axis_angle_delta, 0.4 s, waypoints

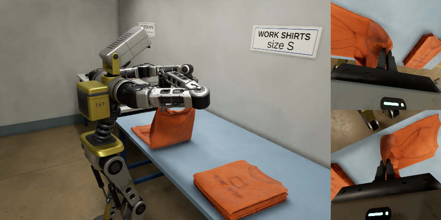R 266 -148 268, 2 13 -99, 27 95 13, 5. L 458 -170 266, -3 -24 -97, 2 -97 24, 4. Base. Camera -505 -1150 724, 58 74 -34, 79 -61 2

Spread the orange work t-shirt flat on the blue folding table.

right position: 0.0 0.0 0.0; rotation: 0.01 0.43 0.90 0.3; gripper: 0.0
left position: 0.0 0.0 0.0; rotation: 0.63 -0.22 -0.75 0.5; gripper: 0.0
base: 0.0 0.0 0.0
